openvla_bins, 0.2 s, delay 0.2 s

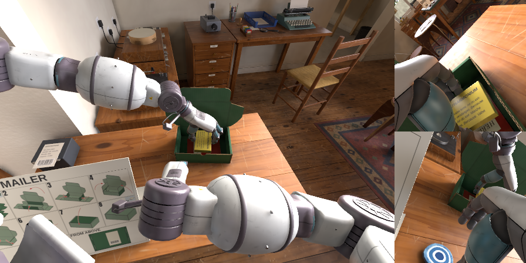R -66 188 556, 0 65 76, 10 -76 65, 83, tips 21 6 154, 30 109 155, 6 109 155. L 28 31 746, 3 57 82, -100 -4 6, 64, tips 21 -15 153, 30 -98 154, 6 -99 155. Base. Head 29 48. Camera 1438, 0 -66 -75

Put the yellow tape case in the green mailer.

128 128 128 128 128 128 177 128 128 128 128 128 128 128 128 128 128 134 135 128 128 128 105 128 128 128 128 128 128 128 128 128 128 128 128 128 128
